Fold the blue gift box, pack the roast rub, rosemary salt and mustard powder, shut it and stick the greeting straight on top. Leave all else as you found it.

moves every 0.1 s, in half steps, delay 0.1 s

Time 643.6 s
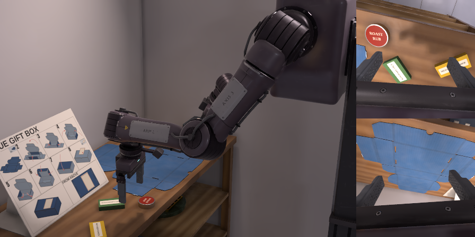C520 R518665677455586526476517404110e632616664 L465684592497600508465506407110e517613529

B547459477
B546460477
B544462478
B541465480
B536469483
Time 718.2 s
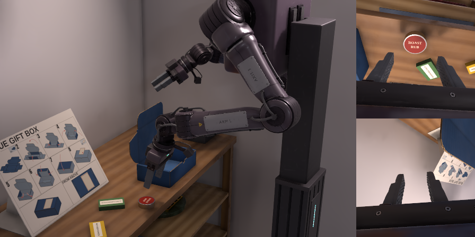C520 R475634707420556479536517408037e603623707 L481686609474596511461500408072e571609561

R456488517508466490500
R463490519507466488500
R471494521504466488500e420442568
R477498524502466489500e432434568
R487500528502466489500e436430560
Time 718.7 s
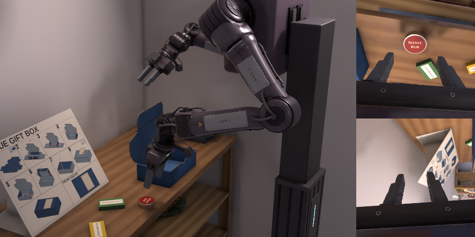C520 R464632713436565459565517426037e578612726 L481686609474596511461500408072e571609561

R495502529500468488500e440428551
R506504532498468489503e444424543
R517506530495466492500e452414543
R525508531492466491500e453400542
R533508536493472493500e461404535
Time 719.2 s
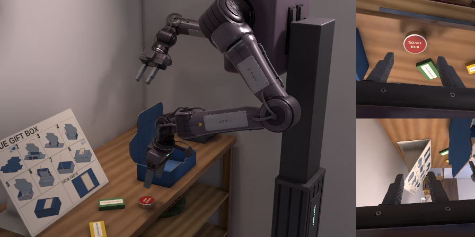C520 R465633721460569439587507451040e563592740 L481686609474596511461500408072e571609561

R536506534492476495500e461416518
R537508528491480497500e459428503
R533506522492484495500e456440490
R526504514496488498500e464460488
R514500503e480482491
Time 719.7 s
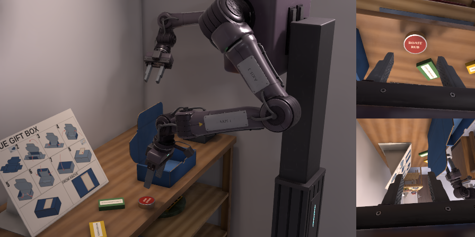C520 R473635730475565428595501468040e554571745 L481686609474596511461500408072e571609561

Re491496497
R506500494
hold
hold
hold
R506498494
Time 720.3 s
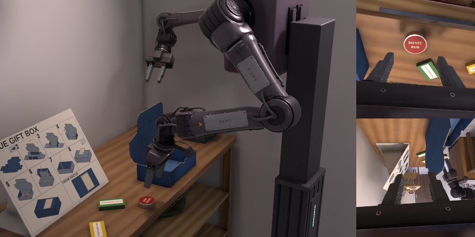C520 R474636730476565427595501470040e552568744 L481686609474596511461500408072e571609561

R506498494
hold
hold
L498516501
L494536502
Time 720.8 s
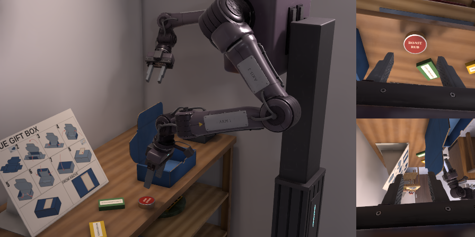C520 R474636730477565427595500470040e553569745 L481686609474596511461500408072e571609561

L489556505
L485568507
L484564505500498500500
L488552503
L492538503
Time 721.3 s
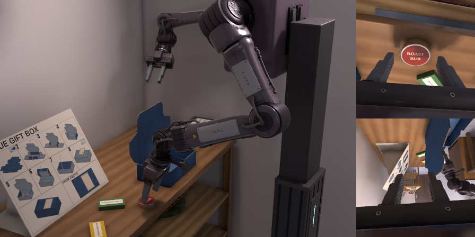C520 R474636730477565428595500470040e553569745 L477701611474596511461500408072e564614562

L497524502
L498510501
R504498495 L502502499
hold
L502498499500500500497
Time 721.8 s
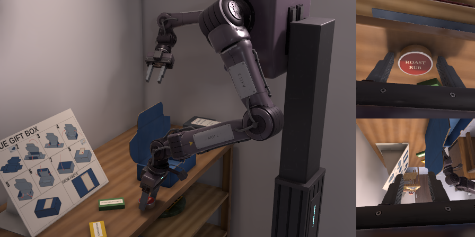C520 R474636730477565427595500470040e553569745 L476707611474596511461500408072e561616563

hold
hold
hold
L502500499500500500497
hold
L502498499500500500497
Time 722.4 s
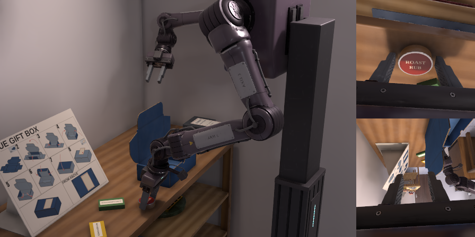C520 R474636730477565427595500470040e553569745 L476707611475596510461500408066e561616563

hold
L502500499500500500497
hold
L502498499500500500497
hold
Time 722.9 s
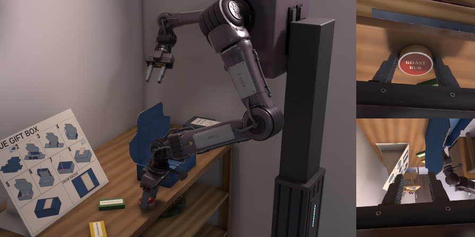C520 R474636730477565427595500470040e553569745 L476707611475596510461500408057e561616563

L501500497500500500497
hold
L500496500
L500488500
L502476499
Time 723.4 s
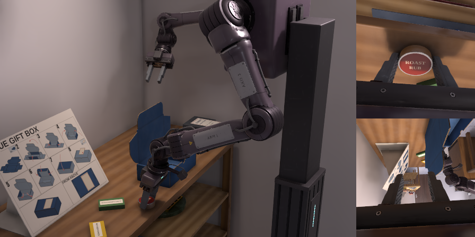C520 R474636730477565427595500470040e553569745 L476706611475596510461500408056e561616563

L503444498
L502418499
L502442499
L502480499
hold
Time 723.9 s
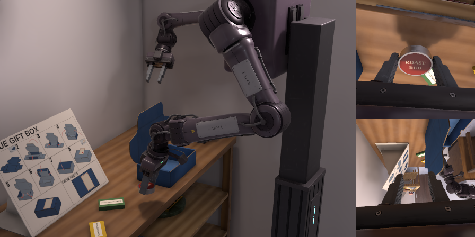C520 R475636730477565427595501470040e553569745 L476693611475596510461500408056e565613563

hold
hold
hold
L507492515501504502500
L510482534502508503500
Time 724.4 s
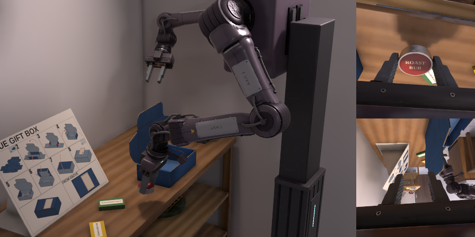C520 R474636730477565427595500470040e553569745 L476693611475596510461500408056e565613563

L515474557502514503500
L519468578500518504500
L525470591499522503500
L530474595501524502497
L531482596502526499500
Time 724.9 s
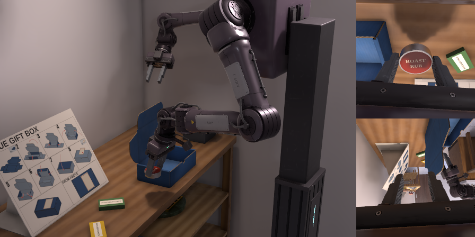C520 R474636730477565427595500470040e553569745 L481686631474595515447499415054e557614557

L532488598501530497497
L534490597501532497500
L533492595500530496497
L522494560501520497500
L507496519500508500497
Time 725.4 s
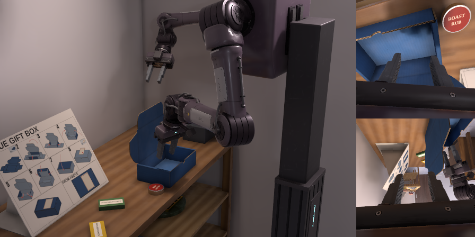C520 R474636730477565427595500470040e553569745 L490683657481596521426500433048e541621563

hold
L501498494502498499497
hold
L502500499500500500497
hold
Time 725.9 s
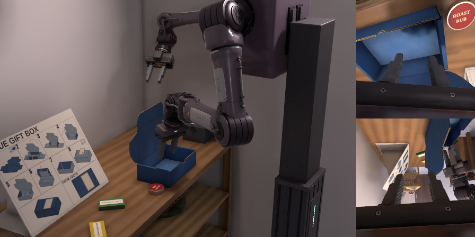C520 R474636730477565427595500470040e553569745 L490683658482596521425501433039e541622565

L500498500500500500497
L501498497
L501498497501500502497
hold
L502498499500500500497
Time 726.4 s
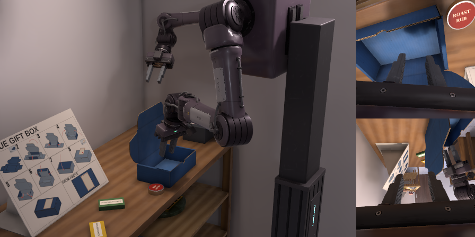C520 R474636730477565427595500470040e553569745 L490683658481596521425500433033e541622565

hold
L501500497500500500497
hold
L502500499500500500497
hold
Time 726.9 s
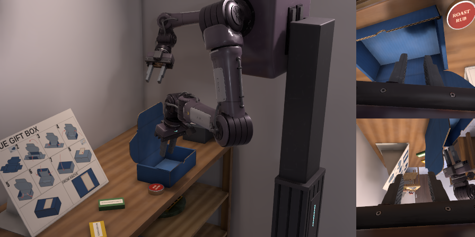C520 R474636730477565427595500470040e553569745 L490683658481596521425500433024e541622565

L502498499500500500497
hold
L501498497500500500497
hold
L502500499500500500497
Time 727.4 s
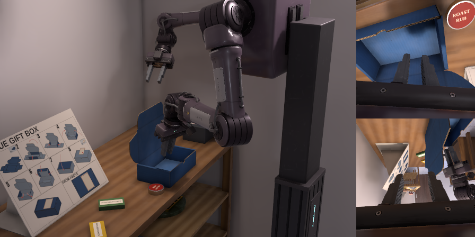C520 R474636730477565427595500470040e553569745 L490683658482596521425500433018e540622565

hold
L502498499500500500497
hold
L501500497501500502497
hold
